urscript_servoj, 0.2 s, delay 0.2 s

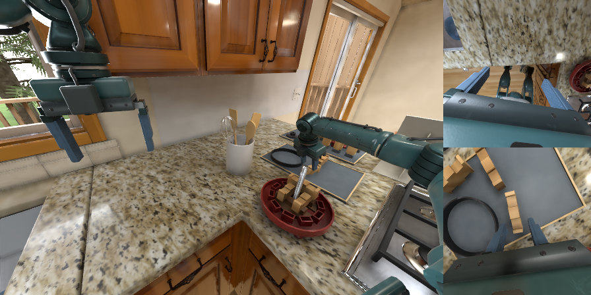R joints 97 66 -98 76 71 -91 97, 497 -551 69, 3 -37 -93, -100 -5 -1, 45. L joints 136 24 -105 89 -49 97 -118, 408 85 301, 0 0 -100, 0 -100 0, 110. Torso joints 395. Base. Camera 115 -29 435, 83 -28 -48, -31 -95 0
servoj([1.6874, 1.1554, -1.7152, 1.3305, 1.2439, -1.5846, 1.6940]) # right
rq_move(151) # right
servoj([2.3735, 0.4273, -1.8262, 1.5604, -0.8524, 1.6898, -2.0587]) # left
rq_move(0) # left
set_torso([0.395])
set_base([0.000, 0.000, 0.0000])

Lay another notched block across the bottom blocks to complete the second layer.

servoj([1.6568, 1.1437, -1.7624, 1.3200, 1.2484, -1.5172, 1.7235]) # right
